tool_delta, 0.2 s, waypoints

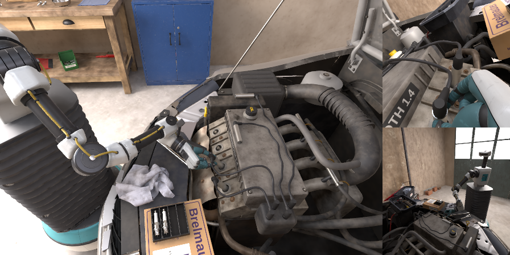R 88 701 505, 92 38 8, 7 4 -100, 6, tips 18 32 124, 17 61 124, 7 45 63, -10 43 56, -22 42 51. Camera 1454, 0 71 70, 100 0 0

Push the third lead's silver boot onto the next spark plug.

R498501503500498501494t501538481i506466482m500500500r500500500l500500500
